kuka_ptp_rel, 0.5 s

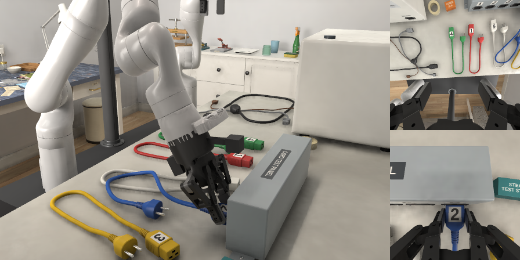R joints 23 34 53 111 -73 39 -101, 610 -413 56, 50 3 -87, 6 -100 0, 37. L joints 49 28 2 37 -1 116 132, 375 -29 376, 0 0 -100, 0 -100 0, 85. Camera 868 -933 414, -48 80 -34, 86 52 1

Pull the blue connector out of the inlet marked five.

R: PTP_REL {A1 0.07, A2 -0.28, A3 0.03, A4 0.70, A5 -0.04, A6 -0.30, A7 0.51}
R: GRIP(0.3)
L: PTP_REL {A1 0.03, A2 -0.06, A3 0.00, A4 0.07, A5 0.01, A6 -0.03, A7 -0.02}
